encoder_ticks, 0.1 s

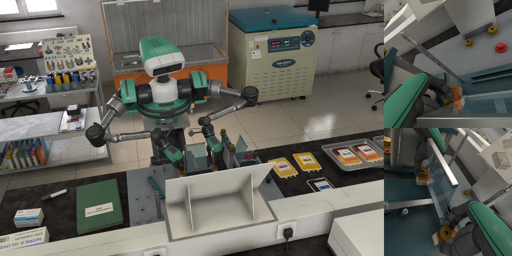R joints 67 43 -73 122 55 -63 35, 417 8 84, -9 8 -99, 71 70 0, 25, tips 15 27 125, 24 66 125, 6 68 125, -10 40 66, -21 39 59. L joints 88 64 -94 135 47 -88 98, 416 192 85, -8 -4 -100, -90 -42 9, 22, tips 15 -29 124, 23 -66 125, 6 -66 125, -9 -40 64, -21 -39 58. Torso joints 239. Base. Camera 1816 -171 1187, -84 15 -52, 21 98 -4
2814,2533,1214,3432,2670,1334,2444,25,15,27,125,24,66,125,6,68,125,-10,40,66,-21,39,59,3050,2775,978,3582,2578,1043,3168,22,15,-29,124,23,-66,125,6,-66,125,-9,-40,64,-21,-39,58,239,0,0,2048

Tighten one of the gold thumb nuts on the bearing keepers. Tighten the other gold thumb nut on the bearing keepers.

2759,2463,1225,3484,2428,1118,2825,7,16,41,122,23,62,124,6,61,123,-10,40,64,-20,39,56,3053,2877,974,3588,2612,1275,2805,6,16,-42,120,23,-63,124,6,-61,123,-9,-40,61,-20,-39,56,239,0,0,2048
